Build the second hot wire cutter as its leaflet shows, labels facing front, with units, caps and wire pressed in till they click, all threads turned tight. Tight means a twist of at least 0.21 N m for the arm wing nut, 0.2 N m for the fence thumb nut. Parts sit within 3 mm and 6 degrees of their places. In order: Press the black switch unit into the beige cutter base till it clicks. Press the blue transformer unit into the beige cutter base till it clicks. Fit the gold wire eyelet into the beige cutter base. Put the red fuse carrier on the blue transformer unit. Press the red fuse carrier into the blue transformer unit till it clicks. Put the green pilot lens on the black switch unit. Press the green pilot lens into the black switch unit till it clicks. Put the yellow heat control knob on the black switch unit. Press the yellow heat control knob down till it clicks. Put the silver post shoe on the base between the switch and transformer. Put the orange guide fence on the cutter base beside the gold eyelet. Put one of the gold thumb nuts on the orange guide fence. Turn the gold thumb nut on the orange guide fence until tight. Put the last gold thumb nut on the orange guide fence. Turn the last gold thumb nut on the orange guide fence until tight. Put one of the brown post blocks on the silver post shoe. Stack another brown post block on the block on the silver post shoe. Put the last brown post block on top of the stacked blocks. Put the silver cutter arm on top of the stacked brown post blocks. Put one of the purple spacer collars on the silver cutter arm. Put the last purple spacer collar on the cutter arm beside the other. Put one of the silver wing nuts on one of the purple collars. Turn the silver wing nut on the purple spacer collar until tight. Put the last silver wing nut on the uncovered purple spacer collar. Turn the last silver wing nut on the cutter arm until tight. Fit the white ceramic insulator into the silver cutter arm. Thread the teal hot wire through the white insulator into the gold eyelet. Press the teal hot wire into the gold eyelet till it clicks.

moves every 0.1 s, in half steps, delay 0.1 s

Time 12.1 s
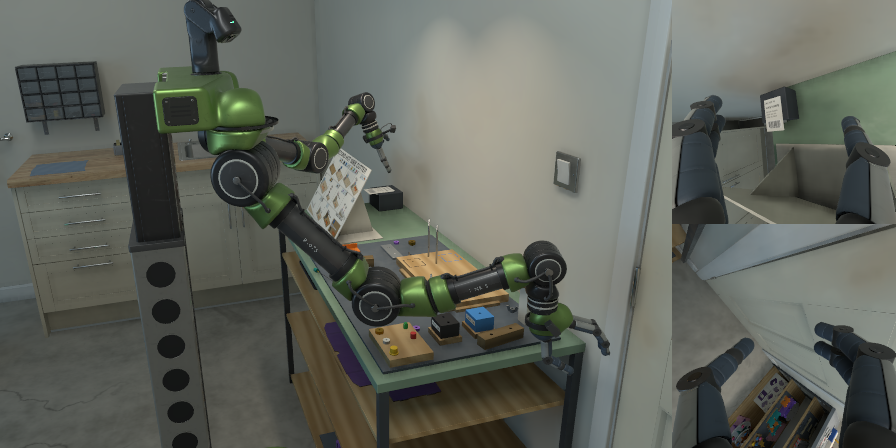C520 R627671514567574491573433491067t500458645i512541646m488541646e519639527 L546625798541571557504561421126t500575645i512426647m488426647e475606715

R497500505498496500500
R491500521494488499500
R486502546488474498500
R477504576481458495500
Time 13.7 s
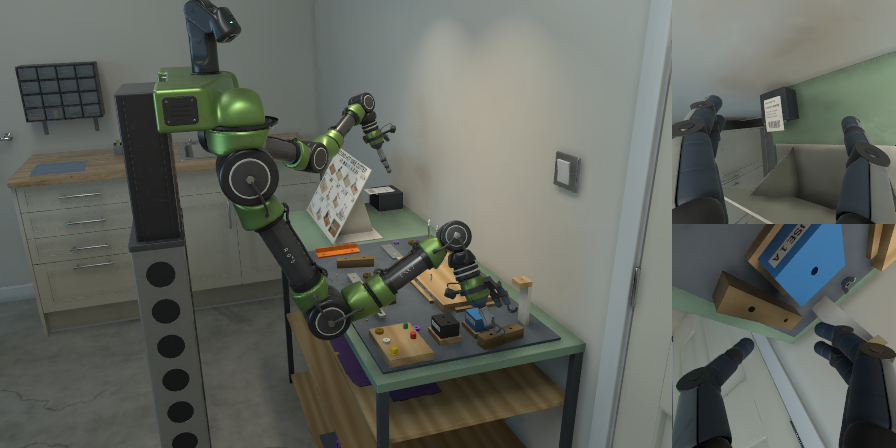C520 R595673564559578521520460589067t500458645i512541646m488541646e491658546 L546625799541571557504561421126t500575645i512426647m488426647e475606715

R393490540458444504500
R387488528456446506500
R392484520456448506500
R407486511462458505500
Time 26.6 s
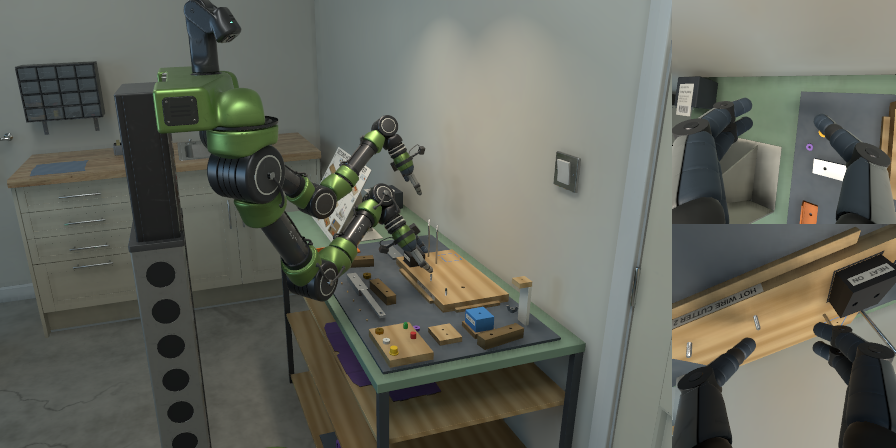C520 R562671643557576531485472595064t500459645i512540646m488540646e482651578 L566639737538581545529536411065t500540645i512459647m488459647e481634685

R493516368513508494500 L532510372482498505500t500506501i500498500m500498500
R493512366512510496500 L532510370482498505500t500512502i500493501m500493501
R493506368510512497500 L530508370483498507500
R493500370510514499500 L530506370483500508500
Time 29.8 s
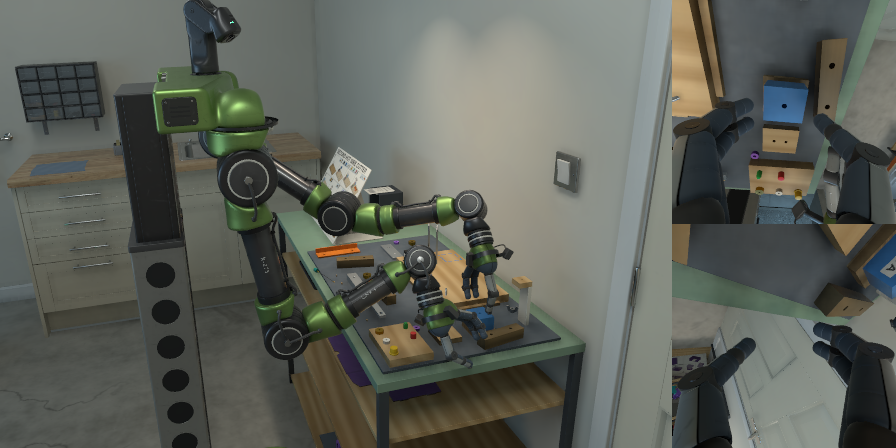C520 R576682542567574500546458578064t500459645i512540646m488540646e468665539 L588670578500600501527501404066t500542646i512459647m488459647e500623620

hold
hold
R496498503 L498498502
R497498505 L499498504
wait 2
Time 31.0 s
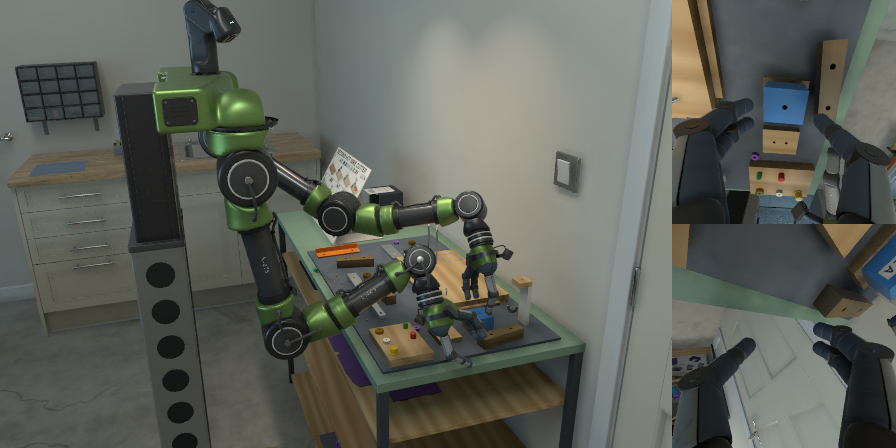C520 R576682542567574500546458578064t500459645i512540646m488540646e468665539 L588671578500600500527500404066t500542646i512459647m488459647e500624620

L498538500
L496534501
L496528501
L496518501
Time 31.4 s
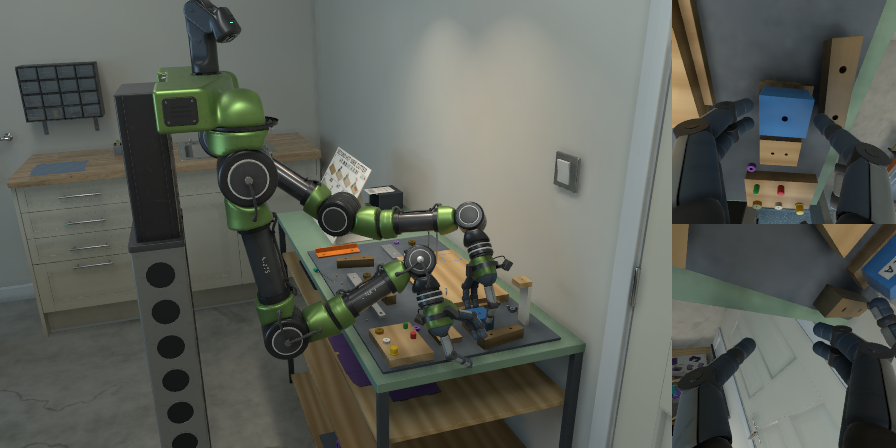C520 R576682542567574500546458578064t500459645i512540646m488540646e468665539 L588678578500600500528500404066t500542646i512459647m488459647e500624620

hold
hold
L496500503
Lt500495500i500505500m500505500
hold
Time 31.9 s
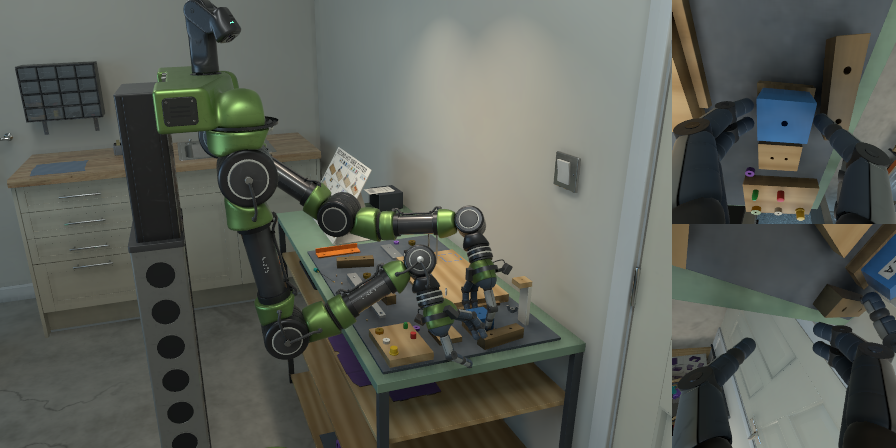C520 R576682542567574500546458578064t500459645i512540646m488540646e468665539 L588680578500600500527500404066t500542646i512459647m488459647e500624620

hold
Lt500495500i500505500m500505500
Lt500495500i500505500m500505500
Lt500499500i500505500m500505500
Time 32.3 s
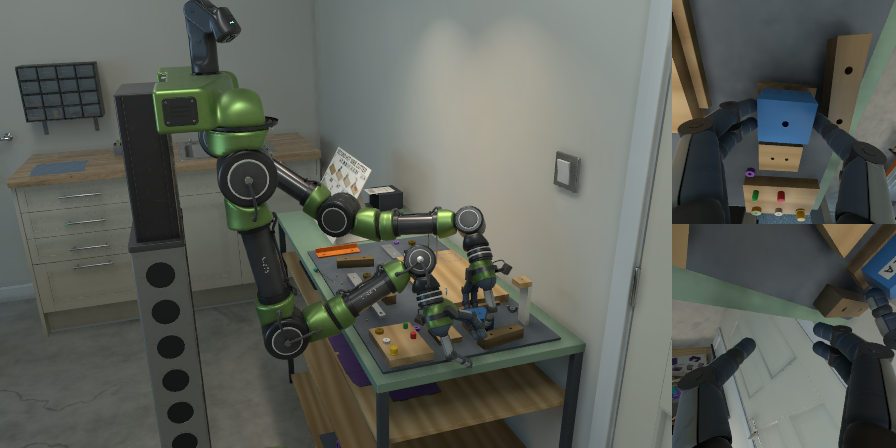C520 R576682542567574500546458578064t500459645i512540646m488540646e468665539 L588680578500600500527500404057t500538646i512464647m488464647e500624620

Lt500501500i500505500m500505500
Lt500493499i500505499m500505499
Lt500479495i500513497m500513497
Lt500467489i500522494m500522494
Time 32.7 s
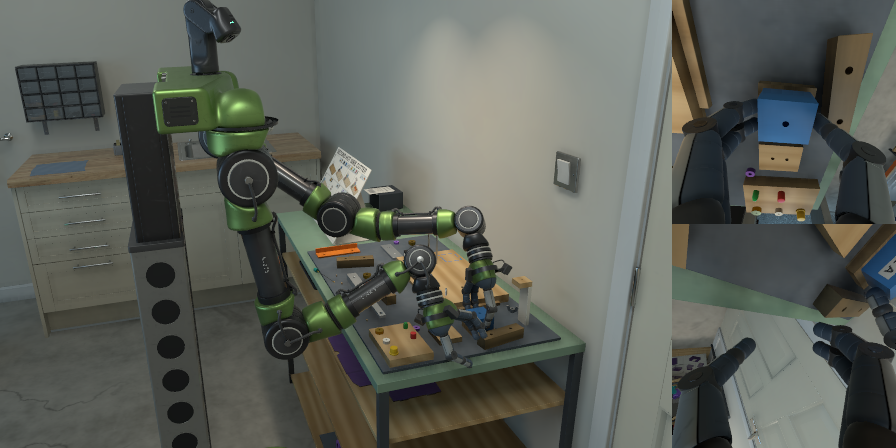C520 R576682542567574500546458578064t500459645i512540646m488540646e468665539 L588680579500600500527500404052t500537646i512467647m488467647e500624620

L498496500t500466488i500524493m500524493
Lt500466488i500526493m500526493
Lt500467488i500526492m500526492
hold
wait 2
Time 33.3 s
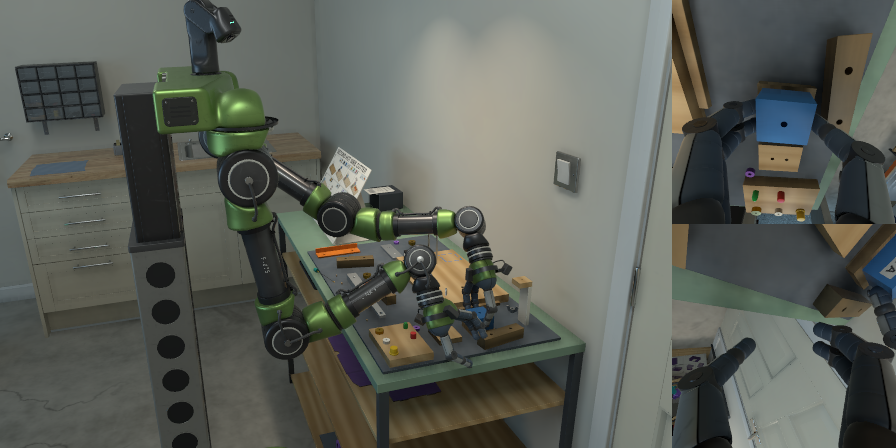C520 R576682542567574500546458578064t500459645i512540646m488540646e468665539 L588680578500600500527500404049t500534645i512467647m488467647e500624620

hold
hold
L498494500
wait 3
R507484465 L496482503
R518468427 L496466503
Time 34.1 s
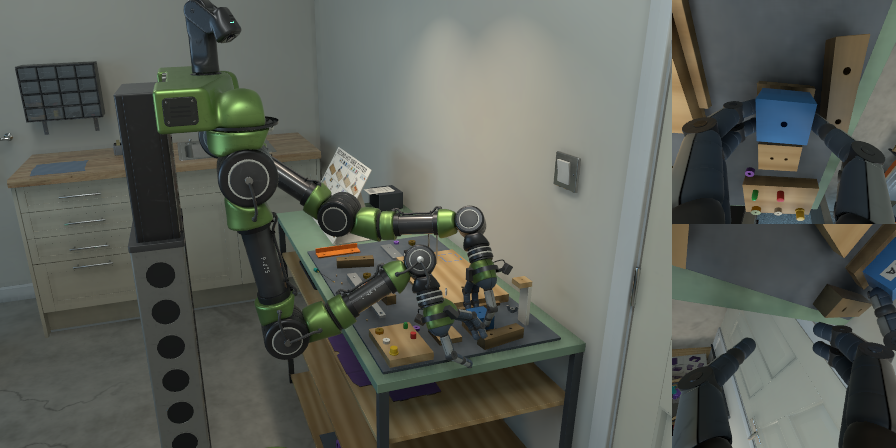C520 R576682542567574500546458578064t500459645i512540646m488540646e468665539 L588680578500600500527500404049t500534645i512467647m488467647e500624620

R526456397 L497456505
R526458397 L498456512
R518470427 L497462549
L497470589
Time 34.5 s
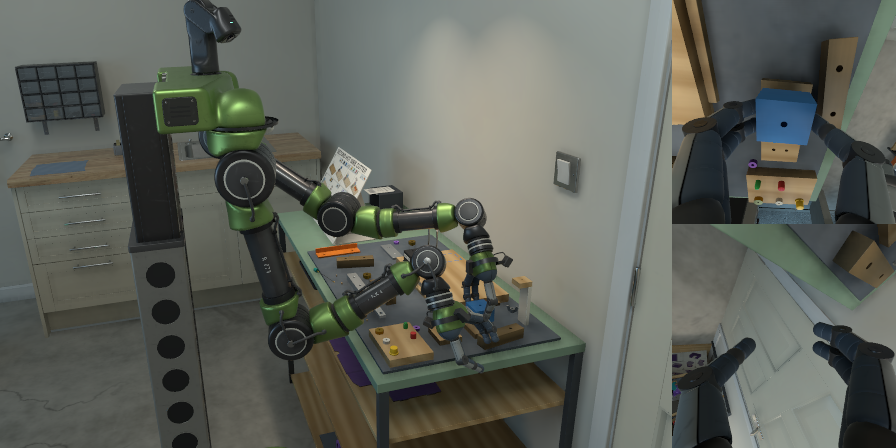C520 R580676528567574500546458578064t500459645i512540646m488540646e472664537 L588674579500600500527500404049t500534645i512467647m488467647e500624620

L497476620
L498478630
R496496503 L496480630
L498480628
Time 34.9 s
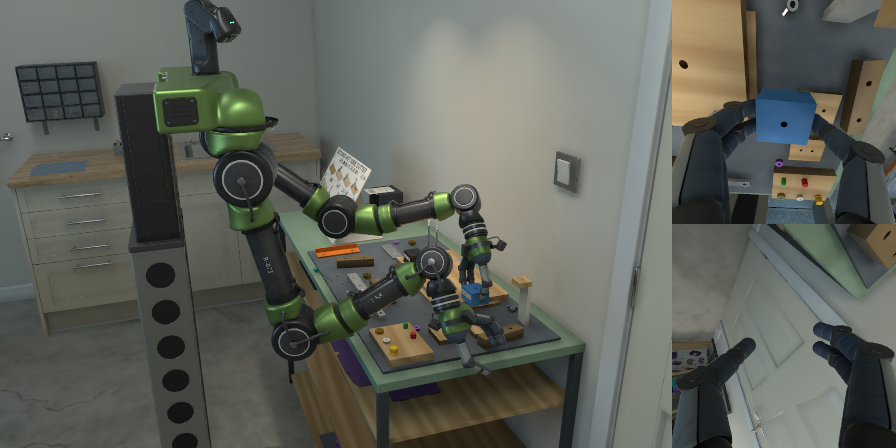C520 R581674523567574500546458578064t500459645i512540646m488540646e474664536 L588670596500600499528499404049t500534645i512467647m488467647e499629629

L498480626
L498480628
L498480630
L496480630
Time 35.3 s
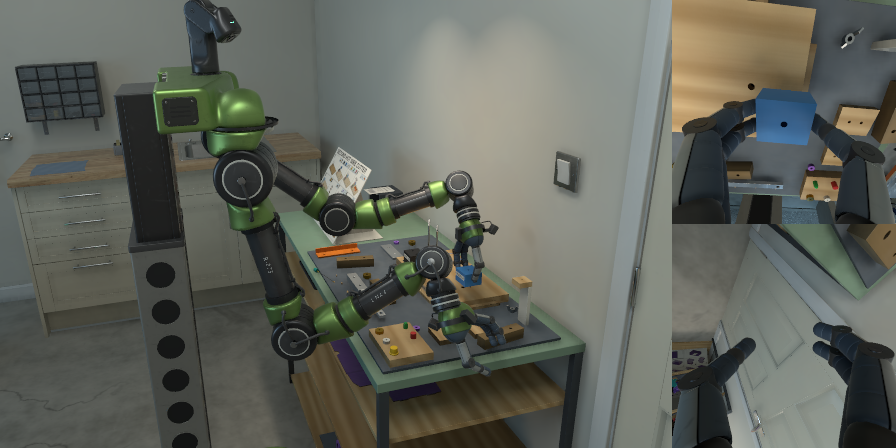C520 R581674523567574500546458578064t500459645i512540646m488540646e474664536 L588667618500600500527500404049t500534645i512467647m488467647e499630639

L498480630
R498498500 L498480628
L498480628t500468489i500527492m500527492
L496480628
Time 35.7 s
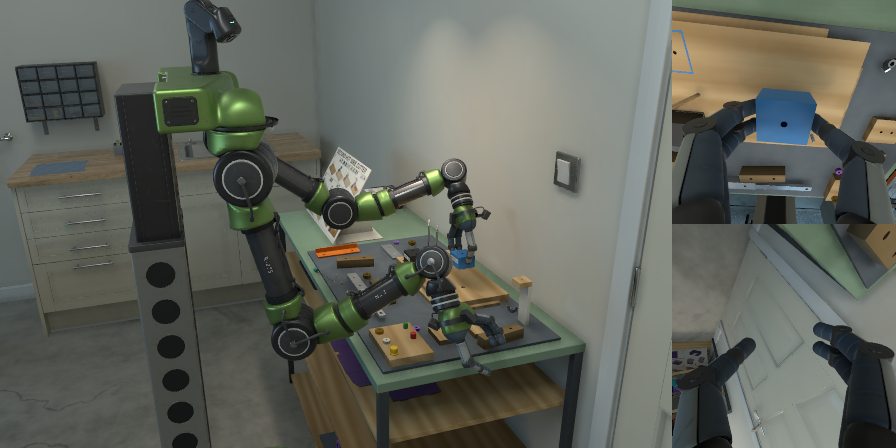C520 R581674523567574500546458578064t500459645i512540646m488540646e474664536 L588664641500600500527500404049t500534645i512467647m488467647e499629650

L496480628
L498480628
L498480628
L497486624
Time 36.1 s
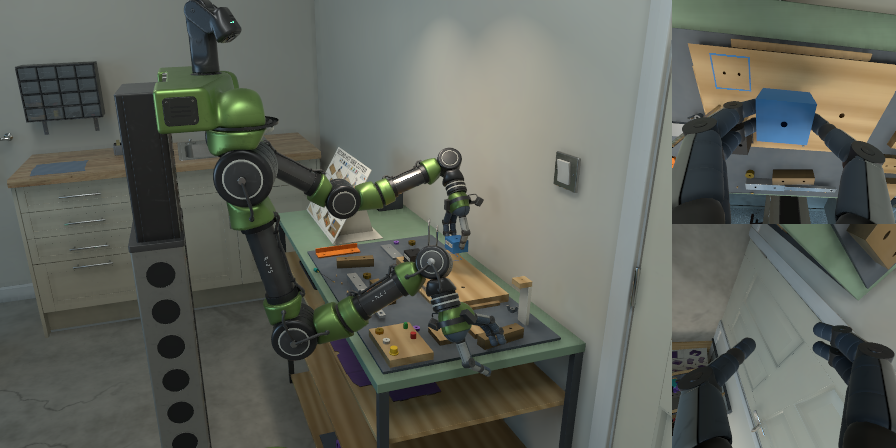C520 R581674523567574500546458578064t500459645i512540646m488540646e474664536 L588661663500600499527500404049t500534645i512467647m488467647e501624661

L496518602
L496552573
L497568539
L498560516
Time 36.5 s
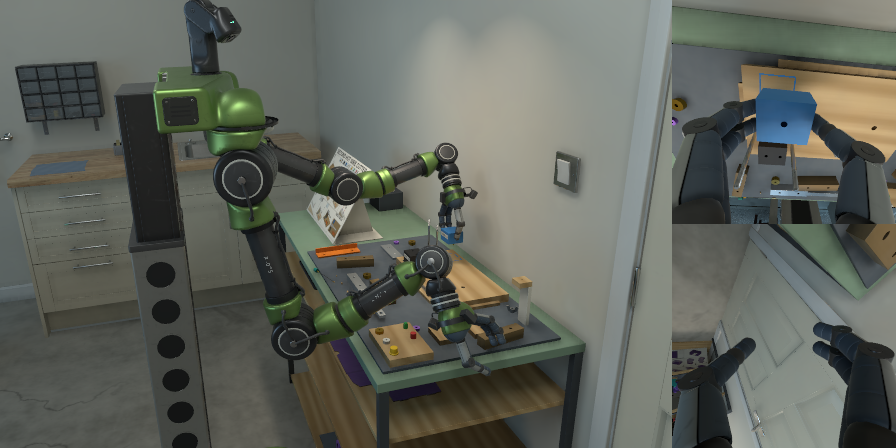C520 R581674523567574500546458578064t500459645i512540646m488540646e474664536 L588664682500600499527499404049t500534645i512467647m488467647e502618670

L496536503
L496516499
hold
hold
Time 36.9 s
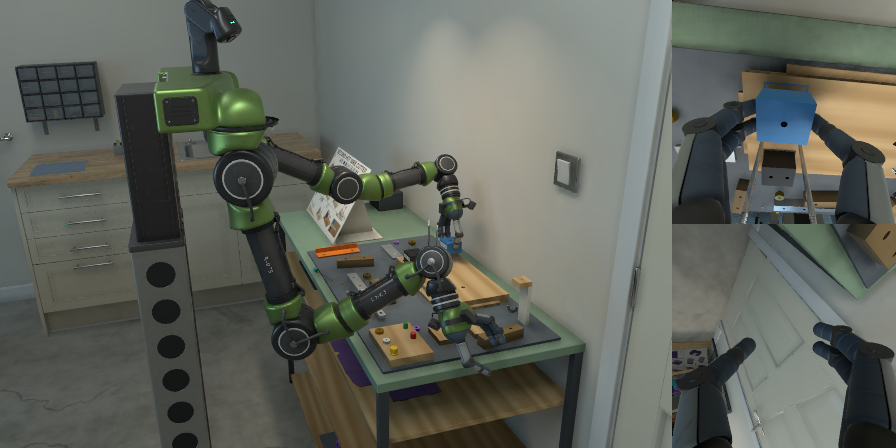C520 R581674523567574500546458578064t500459645i512540646m488540646e474664536 L588672684500600500527500404049t500534645i512467647m488467647e502618671

hold
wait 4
L495504497502500500500
L495510497504500501500
L495510497
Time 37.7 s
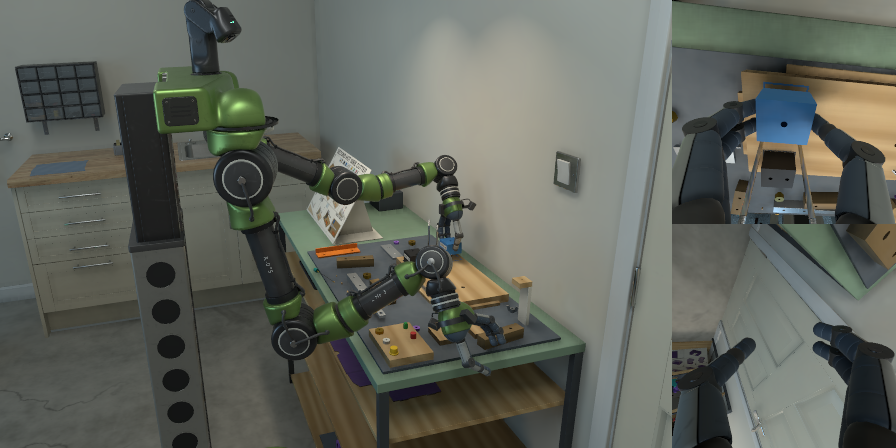C520 R581674523567574500546458578064t500459645i512540646m488540646e474664536 L588673684500600500527500404049t500534645i512467647m488467647e502618671

L498506498
L498504498
L498508498
L496510499
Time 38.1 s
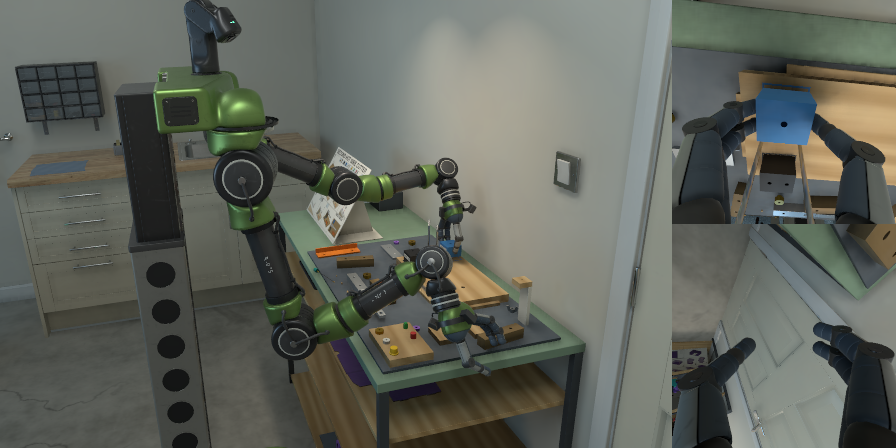C520 R581674523567574500546458578064t500459645i512540646m488540646e474664536 L588675683499600502527502404049t500534645i512467647m488467647e502618670

L496510499
L496506499
hold
hold
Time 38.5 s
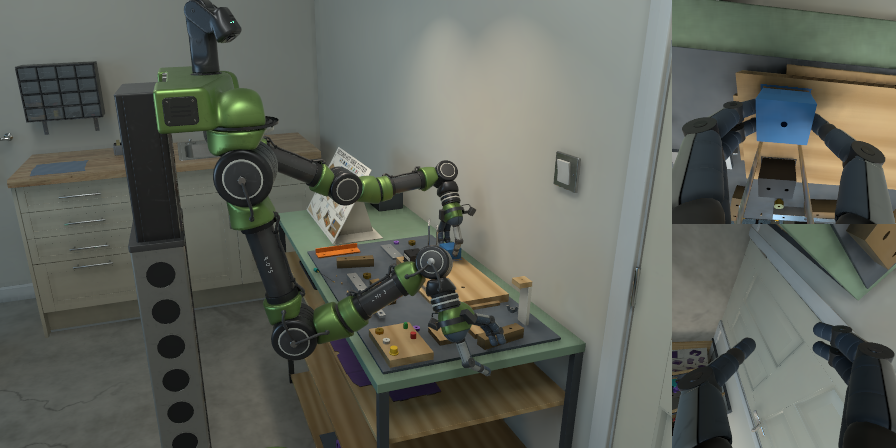C520 R581674523567574500546458578064t500459645i512540646m488540646e474664536 L588677683499600502527502404049t500534645i512467647m488467647e502619670

hold
L498500500
L498504500
L496510499
L496514499
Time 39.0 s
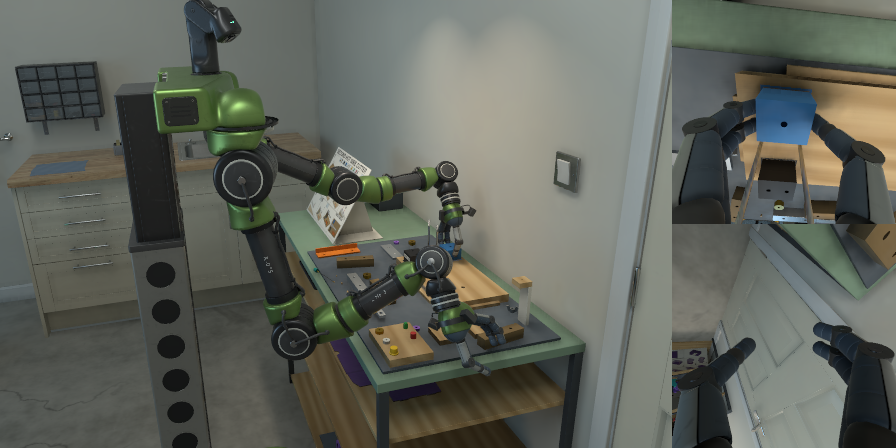C520 R581674523567574500546458578064t500459645i512540646m488540646e474664536 L588678684499600502527502404049t500534645i512467647m488467647e502618670

L496520499
L496526499
L496528499
L496530499
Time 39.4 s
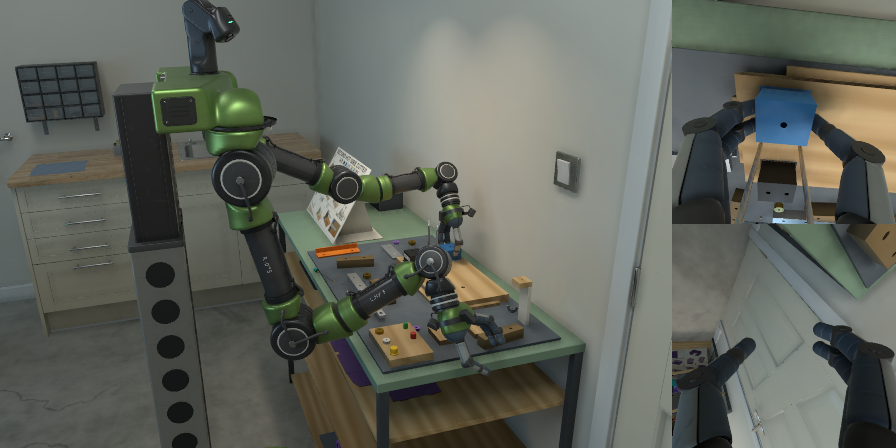C520 R580674523568574500546458578064t500459645i512540646m488540646e474664536 L588678683500600502527502404049t500533644i512467646m488467646e502618670

hold
hold
hold
hold
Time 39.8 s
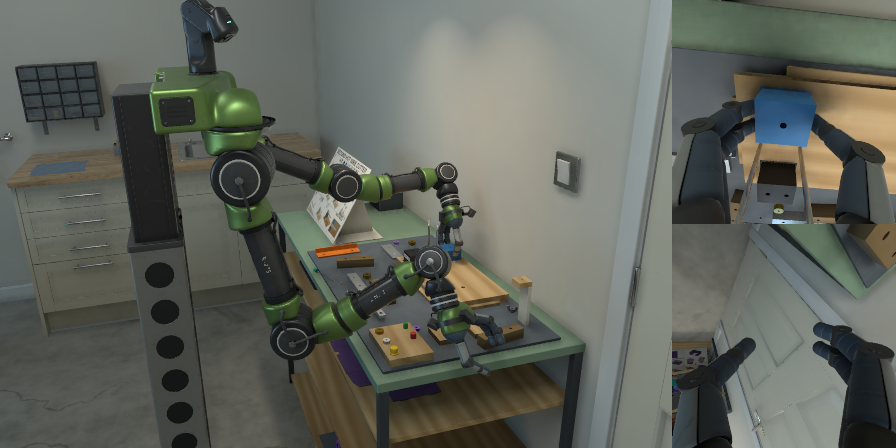C520 R580674523568574500546458578064t500459645i512540646m488540646e474664536 L588678683500600502528502404049t500533644i512467646m488467646e503617670

L496518501
L496510501
L496500501
L496492499
L496492499
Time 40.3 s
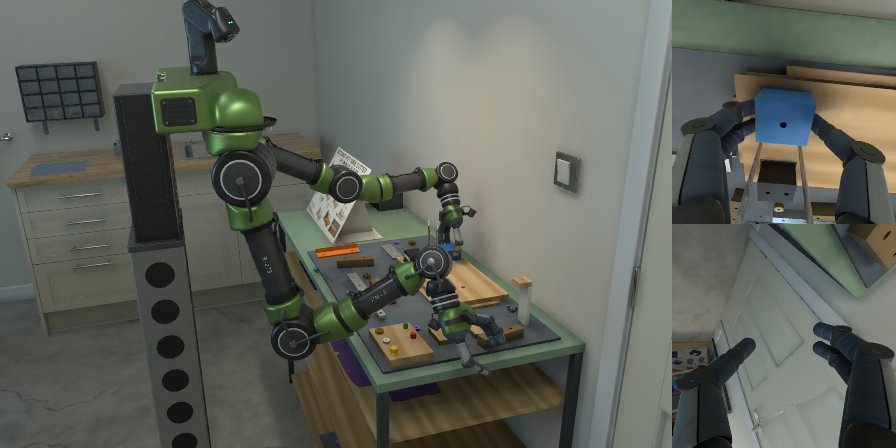C520 R581674523567574500546458578064t500459645i512540646m488540646e474664536 L588678683499600502527502404049t500533644i512467646m488467646e502617670

hold
hold
hold
hold
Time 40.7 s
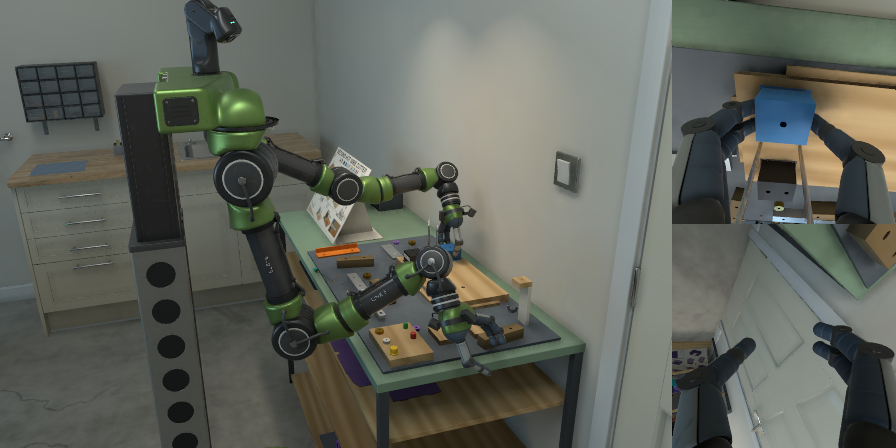C520 R581674523567574500546458578064t500459645i512540646m488540646e474664536 L588678683499600502527502404049t500533644i512467646m488467646e502619670

L498496498
L498498498t500476493i500521495m500521495
Lt500492498i500507499m500507499
Lt500501500i500499500m500499500
L498500498t500502500i500498500m500498500
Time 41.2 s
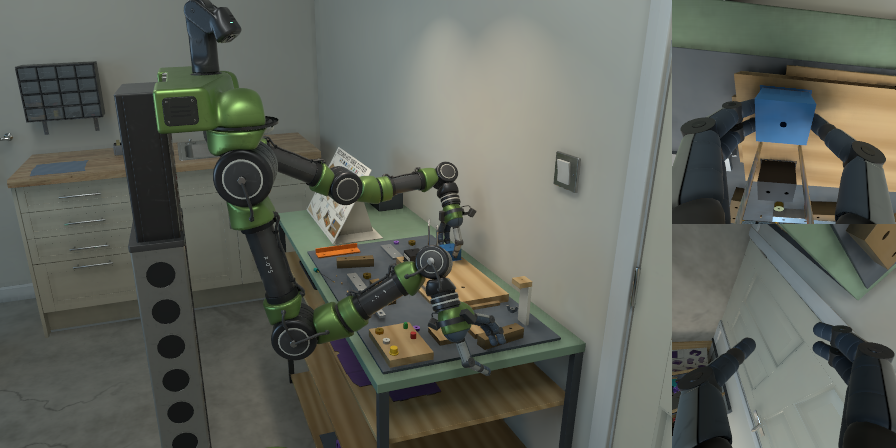C520 R581674523567574500546458578064t500459645i512540646m488540646e474664536 L588678683499600502527502404052t500534644i512466647m488466647e502618670

Lt500503500i500497500m500497500
Lt500504500i500496500m500496500
Lt500505501i500495500m500496500
Li500497500
hold
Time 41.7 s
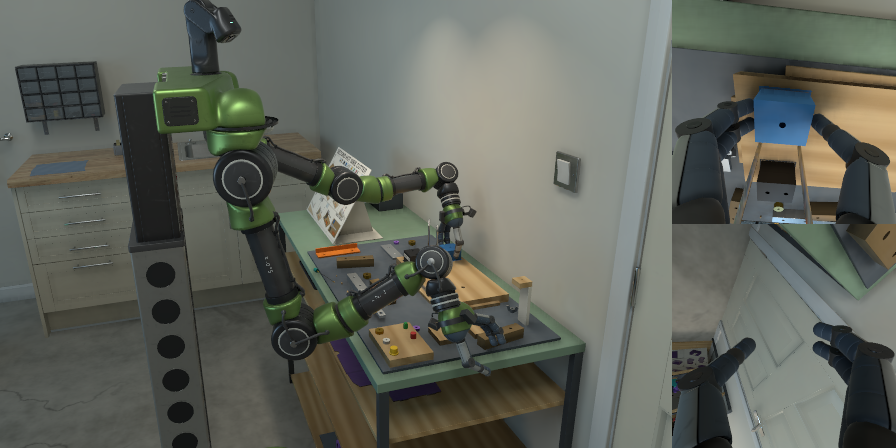C520 R581674523567574500546458578064t500459645i512540646m488540646e474664536 L588678683499600502527502404061t500539645i512461647m488461647e502618670

hold
L496496499
L496484499
L496470499
L496450501
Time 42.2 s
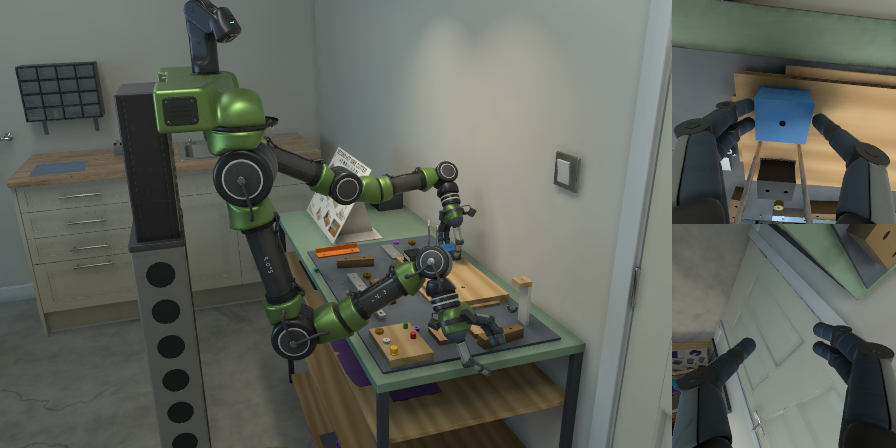C520 R581674523567574500546458578064t500459645i512540646m488540646e474664536 L588677683499600502528502404063t500541645i512460647m488460647e502618670

L496436501
L496424501
L498422498
L498420498
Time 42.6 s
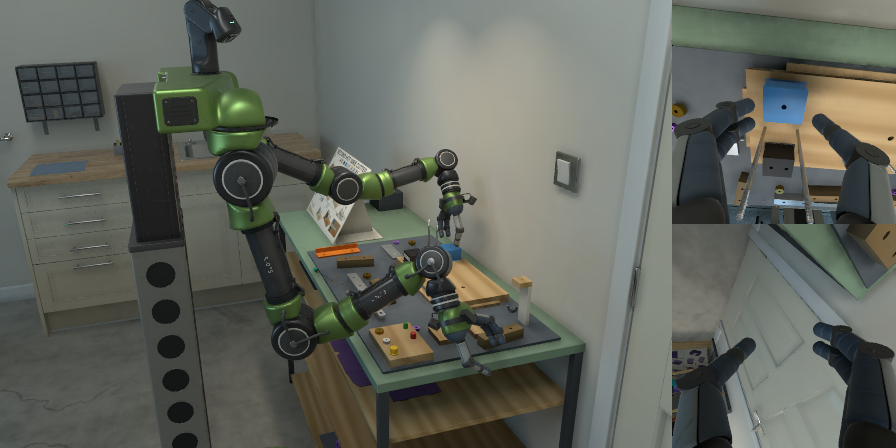C520 R581674523567574500546458578064t500459645i512540646m488540646e474664536 L588666683499600502527502404063t500541645i512460647m488460647e502618670

L498422498
L498434500
L496450501
L496470501
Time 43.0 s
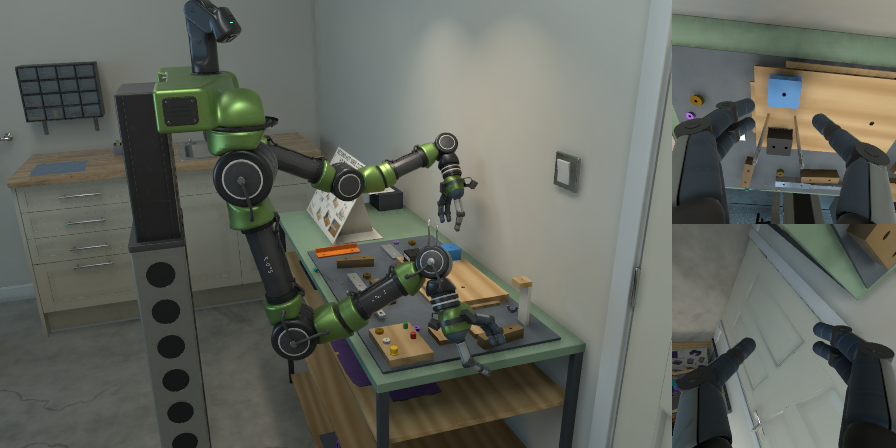C520 R581674523567574500546458578064t500459645i512540646m488540646e474664536 L588654683499600502527502404063t500541645i512460647m488460647e503616671

hold
hold
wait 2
Lt500502501i500498501m500498501
Lt500511502i500490502m500490502
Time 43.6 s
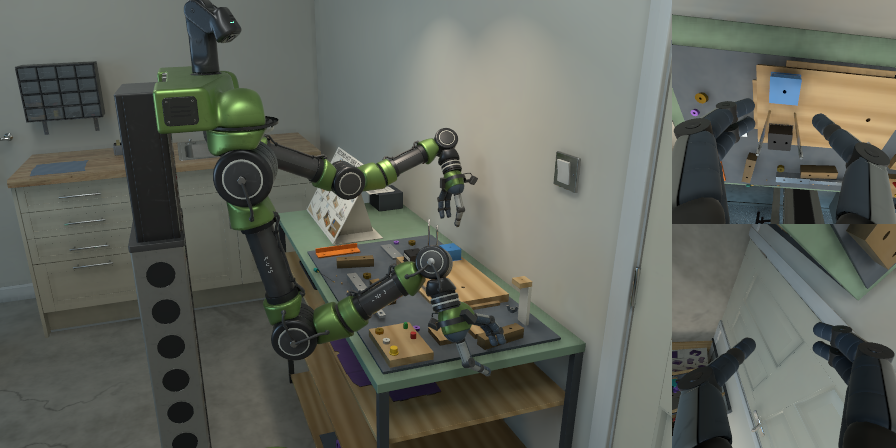C520 R581674523567574500546458578064t500459645i512540646m488540646e474664536 L588651683499600502527502404063t500541645i512460647m488460647e504614671

Lt500520502i500478502m500479502
Lt500526501i500475501m500475501
Lt500524499i500476498m500475498
Lt500517497i500484497
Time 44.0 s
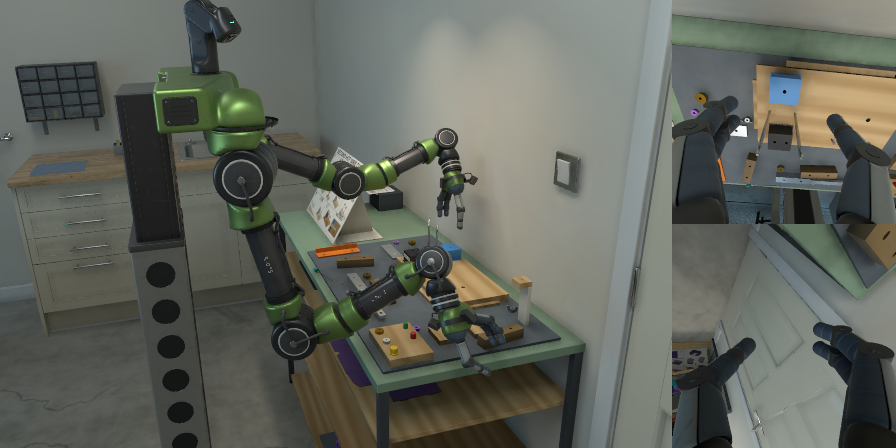C520 R581674523567574500546458578064t500459645i512540646m488540646e474664536 L588651683499600502527502404108t500563648i512438649m488438649e504614671

Lt500508498
hold
Li500499500
R493498483500504500500 L498500498504506497500t500491500i500509500m500508500
R487498453500512500500 L497502496507516493500t500488500i500513500m500512500
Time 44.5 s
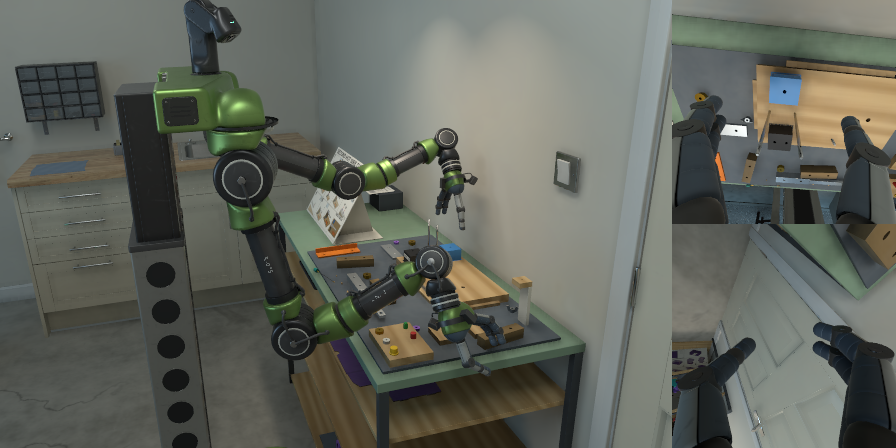C520 R581674523567574500546458578064t500459645i512540646m488540646e474664536 L588651683499600502527502404126t500575646i512426646m488427647e504614671

R481498424500518500500 L499508490516530484500t500489500m500511500
R479498410500522500500 L502514486522544473500t500490499i500511499m500510499
R478498406500522500500 L507522477527554466500t500489500i500512500m500511500
R478498406500522500500 L512524474529558462500t500489500i500512500m500511500
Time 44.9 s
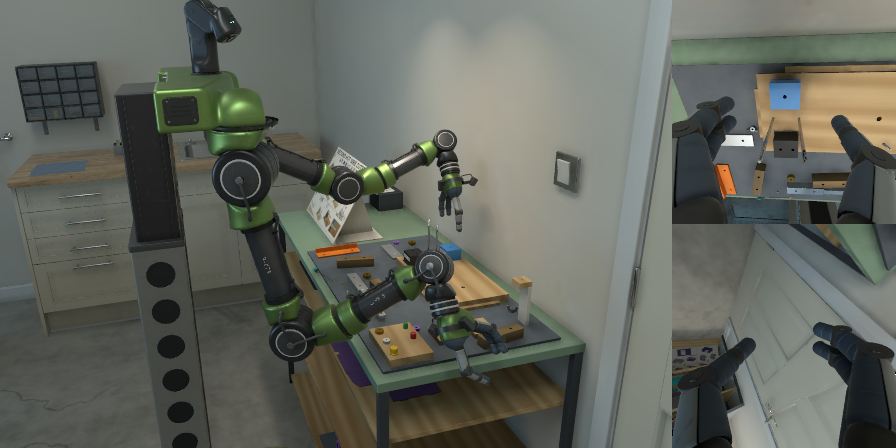C520 R579674513567574494553458574064t500459645i512540646m488540646e473664535 L588653682508599509513508401105t500562646i512440647m488440647e502619668

R483498424498518500500 L513524466529560462500t500488500i500513500m500512500
R489500453 L511524462529560464500t500489498i500512495m500511498
L508524454529562465500t500489493i500512490m500511493
L505524451530564467500t500488488i500513485m500512488
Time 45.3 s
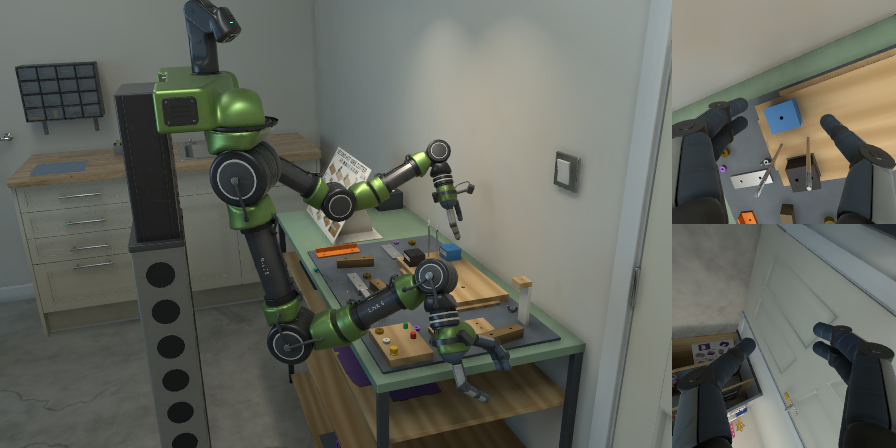C520 R576674499566574487561458568064t500459645i512540646m488540646e474664533 L592657677536592518482526405077t500548645i512455646m488453646e496630662

L500522445530566469500t500487486i500511488m500512486
L498520442529566474500t500488490i500511493m500511490
L493516438529566476500t500489494i500509497m500510494
L491514435529566478500t500495498i500505499m500503498
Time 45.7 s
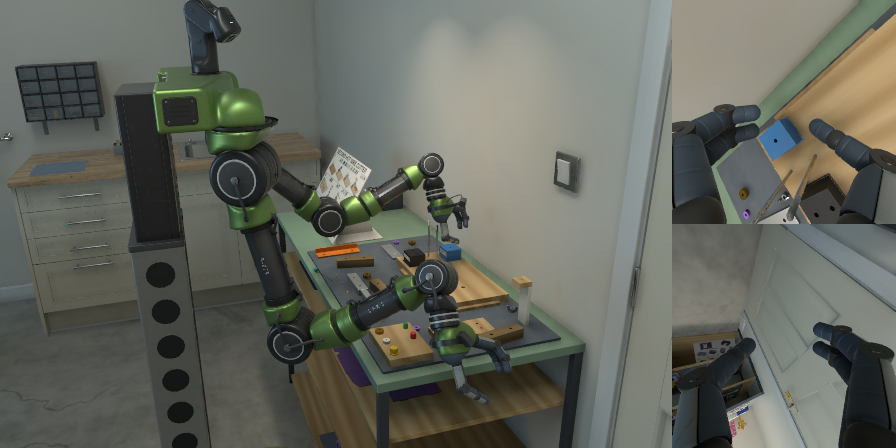C520 R576674498566574486561459568064t500459645i512540646m488540646e474664532 L593661668558580515454547425046t500533632i512470631m488469633e489639656

L484512434529566478500t500495499i500503500m500505499
L482510430529568480500t500497499i500501500m500502500
L480506428529568480500t500493497i500504499m500505499
L477504426532568481500t500498500i500501500m500501500
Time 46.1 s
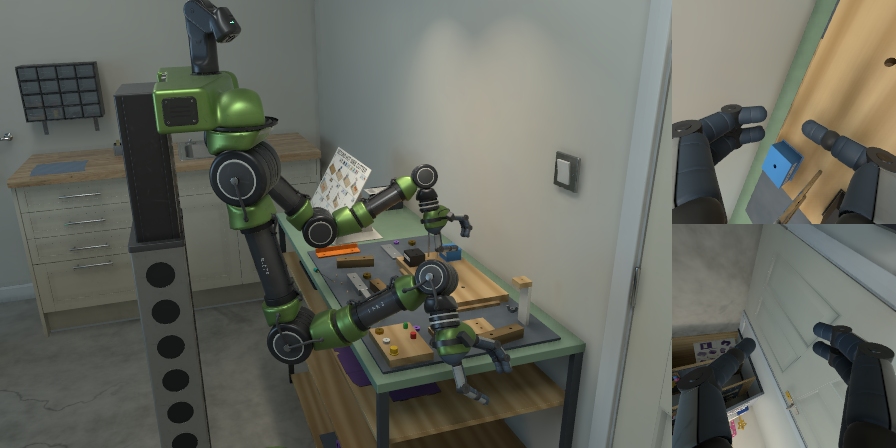C520 R576674498566574486561459568064t500459645i512540646m488540646e474664532 L591663656572569502438565457034t500526629i512476631m488474630e483645651

L473500427532568483500t500500501m500501500
L469498426532568485500
L467496426532568485500
L465496426533568487500t500501500
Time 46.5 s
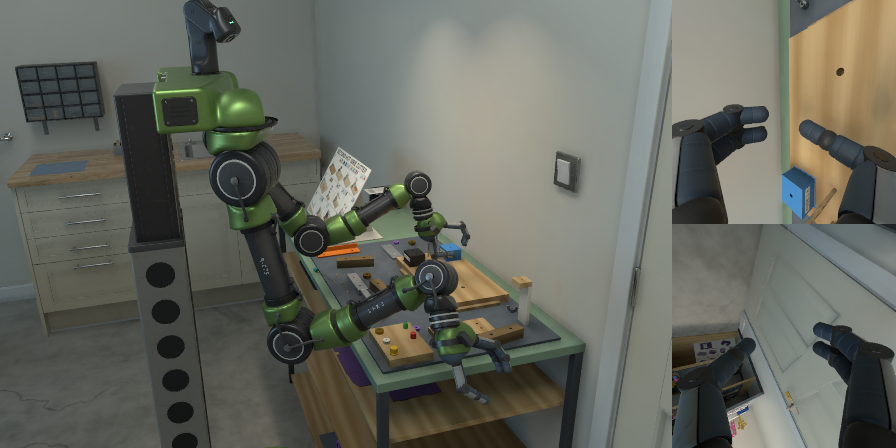C520 R576674498566574486561459568064t500459645i512540646m488540646e474664532 L588663643576563483436577497030t500524629i512477630m488476630e478650647

L463494426535568487500
L461492427535568489500
L457492425535568489500
L453492426535568491500
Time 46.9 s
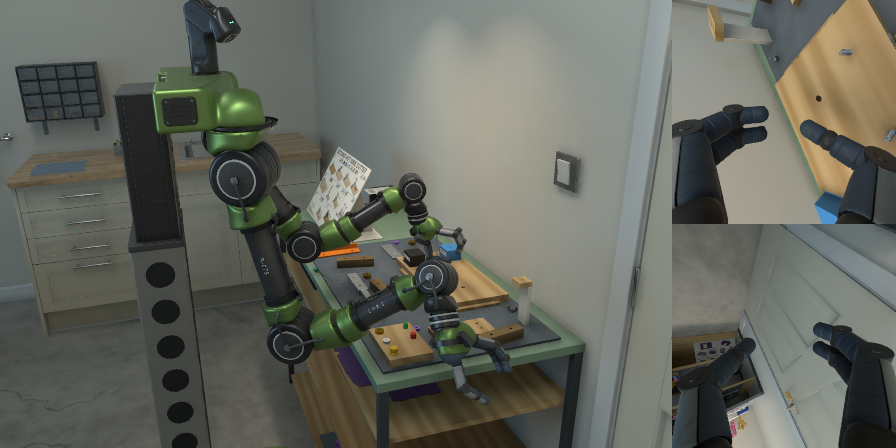C520 R576674498566574486561459568064t500459645i512540646m488540646e474664532 L582662629570562466449578538031t500525630i512477630m488476630e474652642

L449494426537568493500
L445492429537566493500
L443494429538566495500
L439496430538566497500
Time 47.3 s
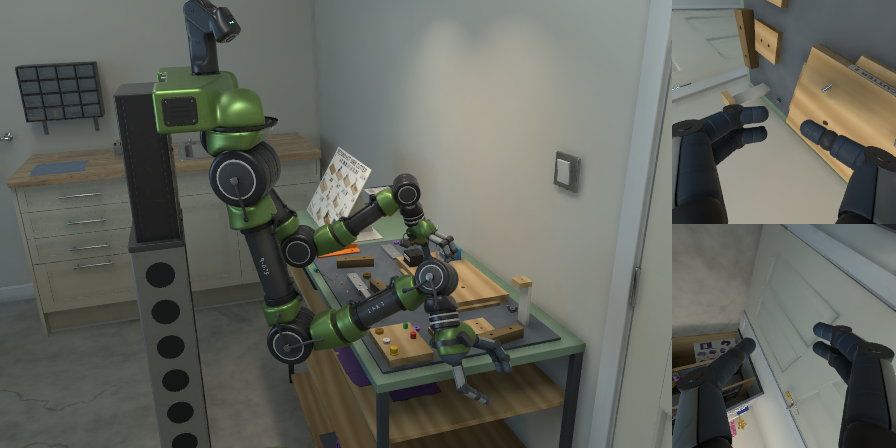C520 R576674498566574486561459568064t500459645i512540646m488540646e474664533 L573661616557568454476567570031t500525630i512477630m488476630e471654637

L437498430538568499500
L434502431538568499500
L432504431538566499500
L430506431538566501500
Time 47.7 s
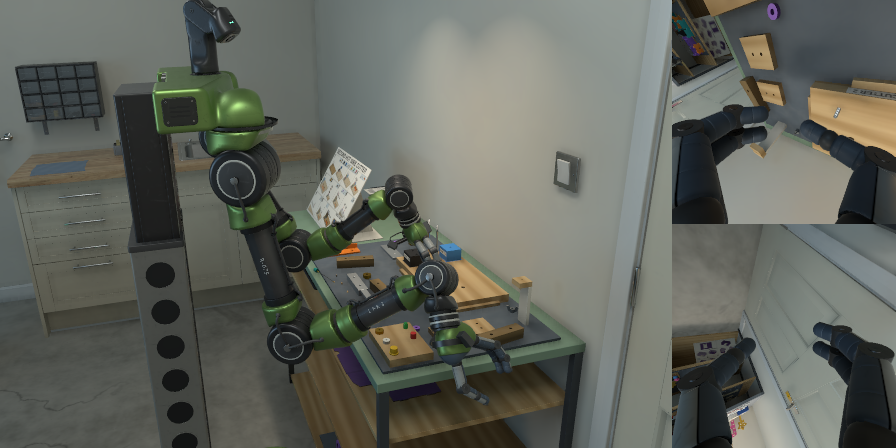C520 R576674498566574486561459568064t500459645i512540646m488540646e474664532 L562662603538579452509549587031t500525630i512477630m488476630e468655632

L428510434538566501500
L426514436539566503500
L426518438537566503500
L426518438537568503500
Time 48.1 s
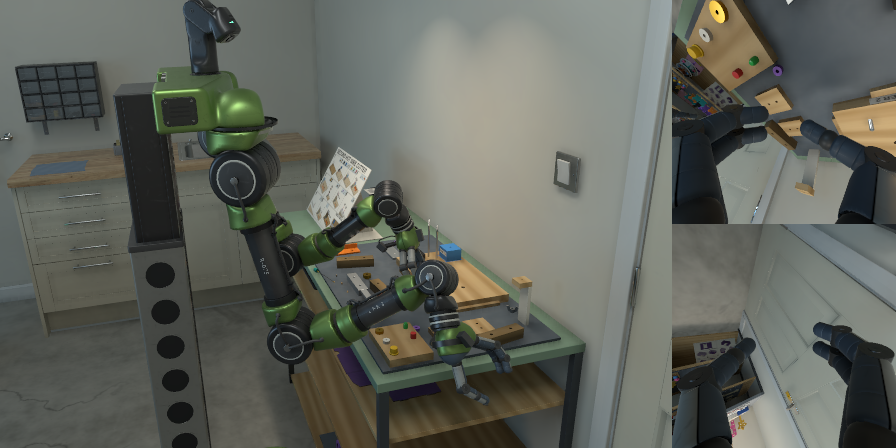C520 R576674498566574486561459568064t500459645i512540646m488540646e474664532 L550664592520589460544528585031t500525630i512477630m488476630e464656626

L426524438536568501500
L427528440536568501500
L427532442536566501500
L427532444536566501500
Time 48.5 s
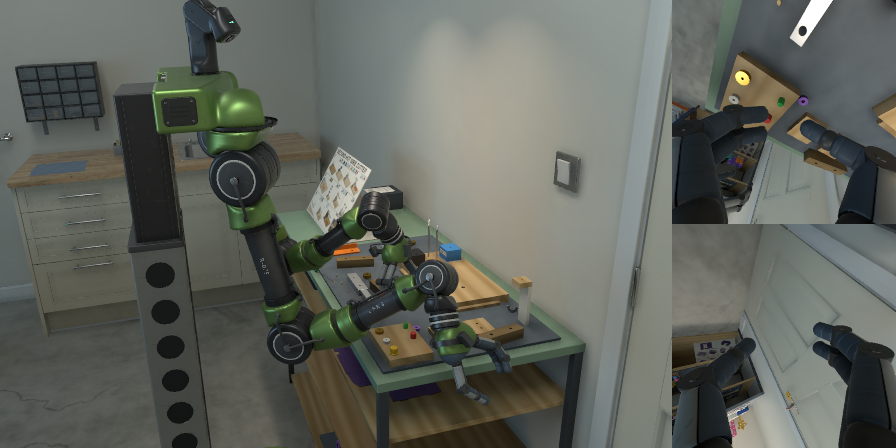C520 R576674498566574486561459568064t500459645i512540646m488540646e474664533 L537668581506597476575512565031t500525630i512477630m488476630e458658622

L432532449535560501500
L446528459526550500500
L462520473518534499500
L480510487508520499500
